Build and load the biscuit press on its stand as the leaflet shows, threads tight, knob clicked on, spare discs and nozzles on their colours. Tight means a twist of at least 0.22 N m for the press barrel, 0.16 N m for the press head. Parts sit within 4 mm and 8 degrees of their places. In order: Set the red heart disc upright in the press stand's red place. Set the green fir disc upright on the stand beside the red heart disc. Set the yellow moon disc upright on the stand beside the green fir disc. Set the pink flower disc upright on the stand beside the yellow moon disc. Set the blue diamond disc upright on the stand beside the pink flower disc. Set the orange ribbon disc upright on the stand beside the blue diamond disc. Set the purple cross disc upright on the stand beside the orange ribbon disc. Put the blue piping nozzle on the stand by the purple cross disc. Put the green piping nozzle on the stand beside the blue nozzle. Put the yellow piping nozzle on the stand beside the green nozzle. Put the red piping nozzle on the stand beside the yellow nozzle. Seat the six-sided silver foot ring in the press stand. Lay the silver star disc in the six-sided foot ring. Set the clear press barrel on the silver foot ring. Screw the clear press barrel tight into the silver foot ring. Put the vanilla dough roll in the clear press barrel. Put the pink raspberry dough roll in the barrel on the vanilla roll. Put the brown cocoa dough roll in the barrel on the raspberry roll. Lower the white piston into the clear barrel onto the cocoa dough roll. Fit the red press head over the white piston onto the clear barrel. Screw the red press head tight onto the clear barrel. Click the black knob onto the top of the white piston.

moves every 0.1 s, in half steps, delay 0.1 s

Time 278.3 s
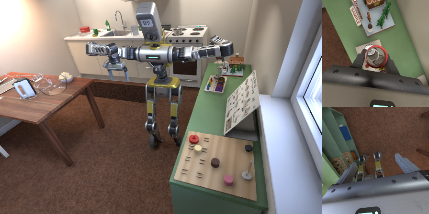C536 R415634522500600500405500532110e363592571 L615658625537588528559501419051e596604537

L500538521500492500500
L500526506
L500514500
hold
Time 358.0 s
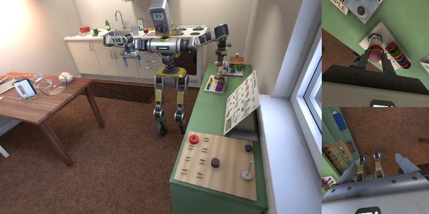C536 R432634571500600500406500535110e381592621 L615667628499600500519500402036e594582566

hold
hold
L498498499
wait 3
L500500500500500500518
hold
hold
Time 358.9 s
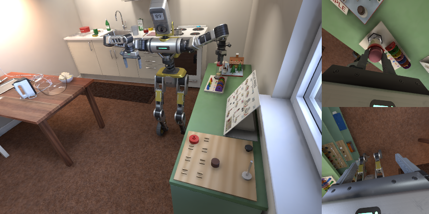C536 R432634571500600500406500535110e381592621 L615667628500600500519500402036e594582566

hold
L500496500
L500490500
L500480494500502500500
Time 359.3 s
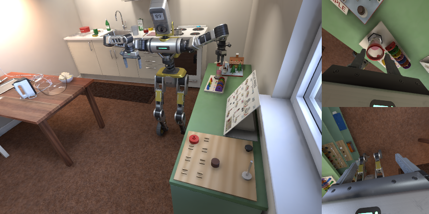C536 R432634571500600500406500535110e381592621 L615666628500600500519500402054e593582566

L495472480500506500500e473494480
L491474472500510500500e464494475
L491484472500510500500
L493494479500508500500
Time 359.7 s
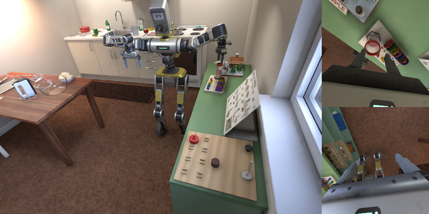C536 R432634571500600500406500535110e381592621 L614661625500600500515500401054e588581563

hold
L501500498
hold
hold
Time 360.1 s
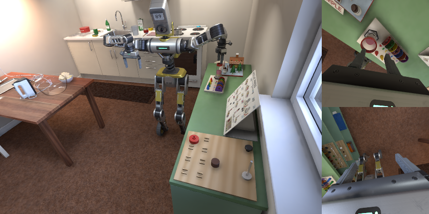C536 R432634571500600500406500535110e381592621 L613661622500600500512500401054e585580561

B501500500
B505500500
B510500500
L499500498 B516500500
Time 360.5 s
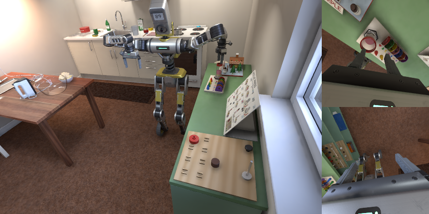C536 R432634570500600500406500535110e381592620 L613661621500600500512500401054e585580560

B521500500
B526500501
B531500501
B535500501
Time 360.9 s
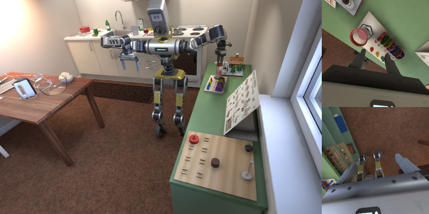C536 R429634562500600500406500535110e378592612 L610661614500600500512500401054e582580552

B540500500
B544500500
B549500501
B553500501
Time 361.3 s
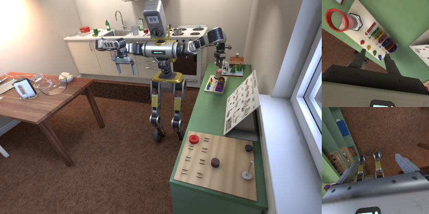C536 R422634544500600500406500535110e372592596 L604661595500600500512500401054e576580537

B556500501
B559500501
B563500501
B566500501
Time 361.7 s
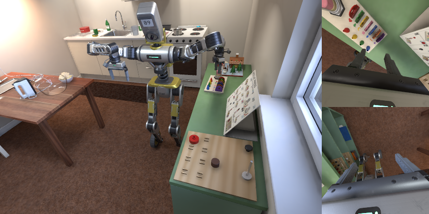C536 R414634521500600500406500534110e364592573 L595661573500600500512500401054e568580514

B568500501
B570500501
B572500501
B573500501
